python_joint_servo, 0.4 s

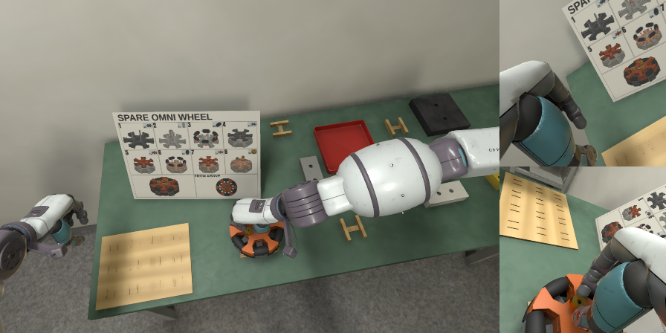R joints 140 34 -110 118 67 -43 49, 661 72 887, 2 4 -100, 66 75 4, 3, tips 18 42 153, 25 76 155, 9 55 88. L joints 150 73 -110 97 91 -56 12, 781 469 990, 0 0 -100, -97 24 0, 14, tips 21 -34 153, 23 -82 155, 8 -54 93. Torso joints 315. Base. Camera 396 148 1687, 48 -16 -86, -36 -93 -3
right.servo_j([2.448, 0.595, -1.922, 2.067, 1.172, -0.756, 0.853])
right.gripper.move(0.003)
right.move_thumb(0.018, 0.042, 0.153)
right.move_index(0.025, 0.076, 0.155)
right.move_middle(0.009, 0.055, 0.088)
left.servo_j([2.612, 1.274, -1.922, 1.699, 1.586, -0.984, 0.201])
left.gripper.move(0.014)
left.move_thumb(0.021, -0.034, 0.153)
left.move_index(0.023, -0.082, 0.155)
left.move_middle(0.008, -0.054, 0.093)
torso.move(0.315)
base.move(0.000, 0.000, 0.000)

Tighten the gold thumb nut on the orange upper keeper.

right.servo_j([2.447, 0.594, -1.922, 2.069, 1.171, -0.757, 0.855])
right.gripper.move(0.012)
right.move_thumb(0.021, 0.037, 0.153)
right.move_index(0.024, 0.081, 0.155)
right.move_middle(0.009, 0.055, 0.087)
left.move_index(0.023, -0.082, 0.154)
